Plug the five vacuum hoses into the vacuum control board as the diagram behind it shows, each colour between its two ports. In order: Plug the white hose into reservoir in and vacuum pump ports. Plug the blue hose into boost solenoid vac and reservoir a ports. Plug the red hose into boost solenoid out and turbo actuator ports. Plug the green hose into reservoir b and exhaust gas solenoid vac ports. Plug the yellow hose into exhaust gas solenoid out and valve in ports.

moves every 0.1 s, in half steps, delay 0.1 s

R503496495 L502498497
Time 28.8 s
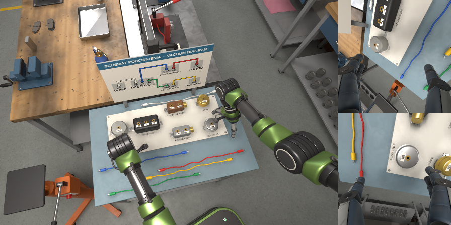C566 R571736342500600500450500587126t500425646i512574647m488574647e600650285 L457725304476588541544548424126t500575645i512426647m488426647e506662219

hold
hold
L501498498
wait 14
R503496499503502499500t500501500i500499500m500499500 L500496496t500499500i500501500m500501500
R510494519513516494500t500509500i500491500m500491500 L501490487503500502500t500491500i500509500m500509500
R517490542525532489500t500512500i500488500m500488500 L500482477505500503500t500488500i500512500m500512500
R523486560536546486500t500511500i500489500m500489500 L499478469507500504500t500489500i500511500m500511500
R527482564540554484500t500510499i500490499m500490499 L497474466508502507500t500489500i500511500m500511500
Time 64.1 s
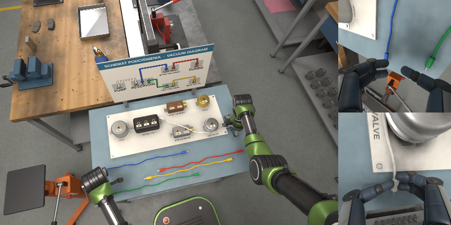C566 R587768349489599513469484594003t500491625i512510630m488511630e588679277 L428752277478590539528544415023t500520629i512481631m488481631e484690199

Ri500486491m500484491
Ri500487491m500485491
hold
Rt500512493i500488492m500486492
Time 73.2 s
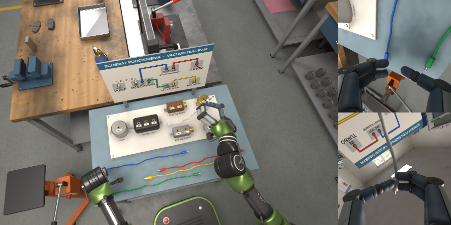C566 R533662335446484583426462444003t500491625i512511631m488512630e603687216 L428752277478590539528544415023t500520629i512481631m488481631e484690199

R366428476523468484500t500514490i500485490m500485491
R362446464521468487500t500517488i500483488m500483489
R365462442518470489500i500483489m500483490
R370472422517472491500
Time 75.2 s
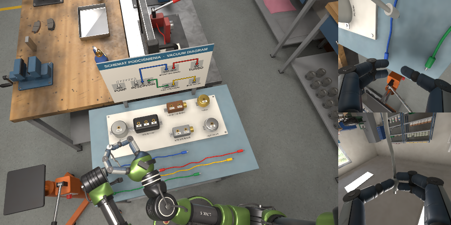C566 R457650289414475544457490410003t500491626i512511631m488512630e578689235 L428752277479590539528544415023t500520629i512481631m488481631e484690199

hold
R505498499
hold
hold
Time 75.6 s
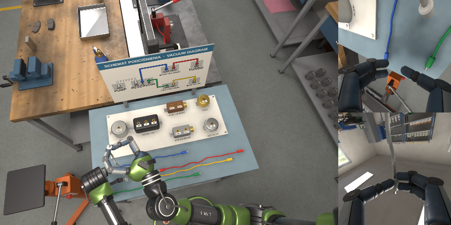C566 R457650289414475544457490410003t500491626i512511631m488512630e578689235 L428752277479590539528544415023t500520629i512481631m488481631e484690199

hold
hold
hold
hold
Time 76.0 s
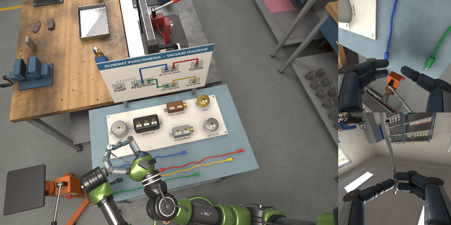C566 R457650289414475544457490410003t500491626i512511631m488512630e578689235 L428752277479590539528544415023t500520629i512481631m488481631e484690199

hold
hold
hold
hold
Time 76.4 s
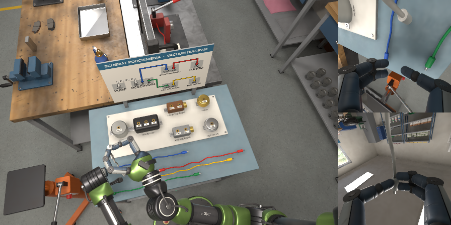C566 R457650289414475544457490410003t500491626i512511631m488512630e578689235 L428752277479590539528544415023t500520629i512481631m488481631e484690199

hold
hold
hold
hold
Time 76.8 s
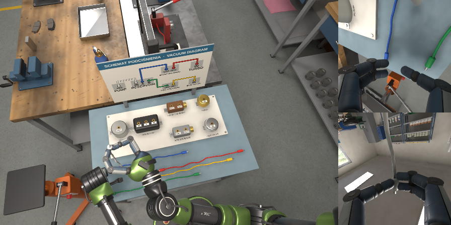C566 R457650289414475544457490410003t500491626i512511631m488512630e578689235 L428752277479590539528544415023t500520629i512481631m488481631e484690199

hold
hold
hold
hold
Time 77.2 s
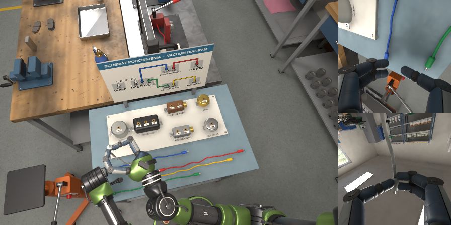C566 R457650289414475544457490410003t500491626i512511631m488512630e578689235 L428752277479590539528544415023t500520629i512481631m488481631e484690199

hold
hold
hold
hold
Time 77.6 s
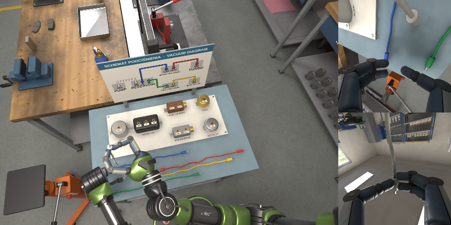C566 R457650289414475544457490410003t500491626i512511631m488512630e578689235 L428752277479590539528544415023t500520629i512481631m488481631e484690199

hold
hold
hold
hold
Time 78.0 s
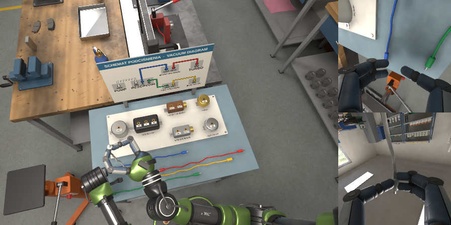C566 R457650289414475544457490410003t500491626i512511631m488512630e578689235 L428752277479590539528544415023t500520629i512481631m488481631e484690199

hold
hold
hold
hold
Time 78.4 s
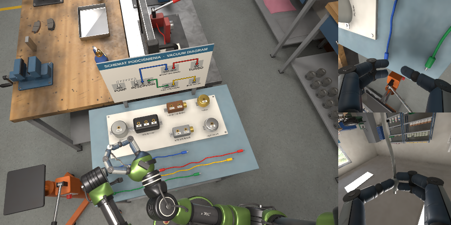C566 R457650289414475544457490410003t500491626i512511631m488512630e578689235 L428752277479590539528544415023t500520629i512481631m488481631e484690199

hold
hold
hold
hold
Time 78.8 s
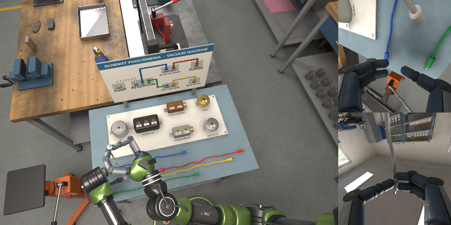C566 R457650289414475544457490410003t500491626i512511631m488512630e578689235 L428752277479590539528544415023t500520629i512481631m488481631e484690199

hold
hold
hold
hold
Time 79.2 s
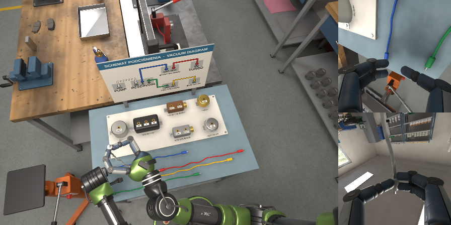C566 R457650289414475544457490410003t500491626i512511631m488512630e578689235 L428752277479590539528544415023t500520629i512481631m488481631e484690199

hold
hold
hold
hold
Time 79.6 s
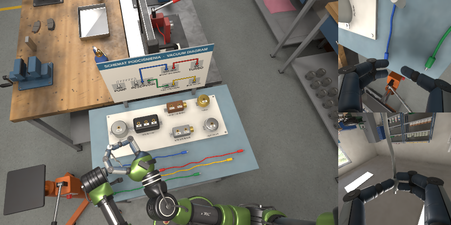C566 R457650289414475544457490410003t500491626i512511631m488512630e578689235 L428752277479590539528544415023t500520629i512481631m488481631e484690199

hold
hold
hold
hold
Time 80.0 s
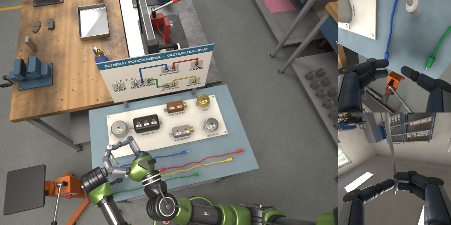C566 R457650289414475544457490410003t500491626i512511631m488512630e578689235 L428752277479590539528544415023t500520629i512481631m488481631e484690199

hold
hold
Rt500514491
Rt500513492
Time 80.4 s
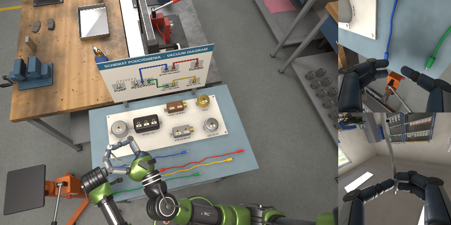C566 R457650289414475544457490410003t500491626i512511631m488512630e578689235 L428752277479590539528544415023t500520629i512481631m488481631e484690199

hold
hold
hold
hold
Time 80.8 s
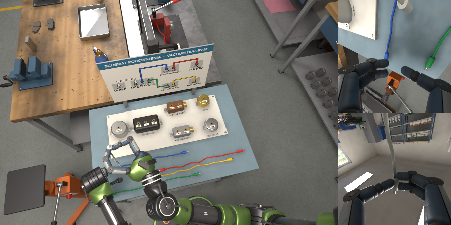C566 R457650289414475544457490410003t500491626i512511631m488512630e578689235 L428752277479590539528544415023t500520629i512481631m488481631e484690199

Rt500514491
Rt500513492
hold
hold
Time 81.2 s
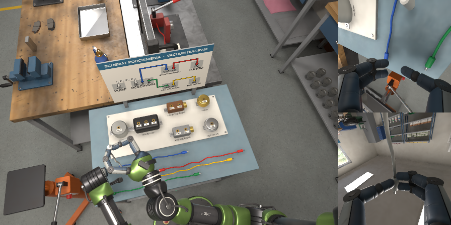C566 R457650289414475544457490410003t500491626i512511631m488512630e578689235 L428752277479590539528544415023t500520629i512481631m488481631e484690199

hold
Rt500514491
Rt500513492
hold
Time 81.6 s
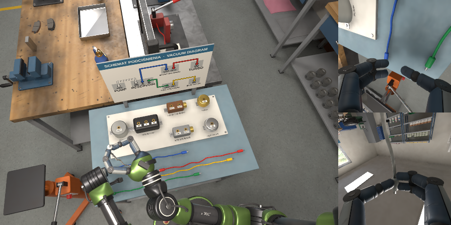C566 R457650289414475544457490410003t500491626i512511631m488512630e578689235 L428752277479590539528544415023t500520629i512481631m488481631e484690199

hold
hold
hold
hold
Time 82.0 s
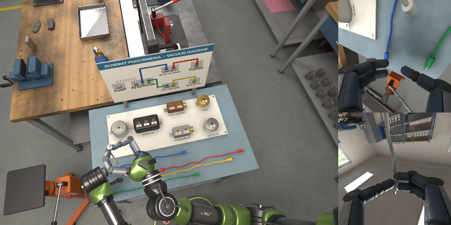C566 R457650289414475544457490410003t500491626i512511631m488512630e578689235 L428752277479590539528544415023t500520629i512481631m488481631e484690199

hold
hold
hold
hold
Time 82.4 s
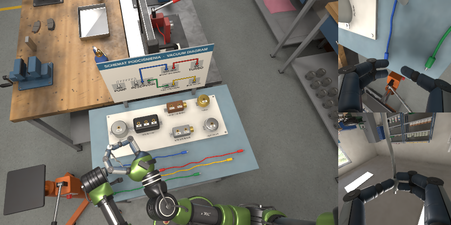C566 R457650289414475544457490410003t500491626i512511631m488512630e578689235 L428752277479590539528544415023t500520629i512481631m488481631e484690199

hold
hold
hold
hold
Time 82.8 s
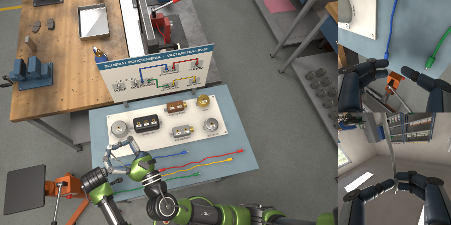C566 R457650289414475544457490410003t500491626i512511631m488512630e578689235 L428752277479590539528544415023t500520629i512481631m488481631e484690199

hold
hold
hold
hold
